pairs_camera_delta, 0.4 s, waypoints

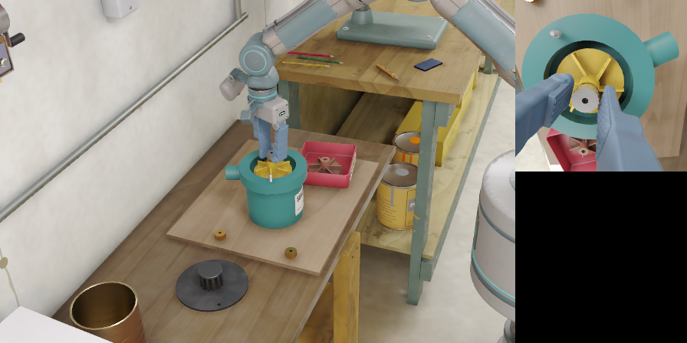R 22 -45 1580, 7 83 55, -68 -37 64, 30. Base. Camera 1017, -6 -83 -55

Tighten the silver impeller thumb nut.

position x=-4 y=+7 z=-11 rotation rx=-4.2 ry=-45.1 rz=-30.0 | base forward=+0 left=+0 turn_left=+0.0
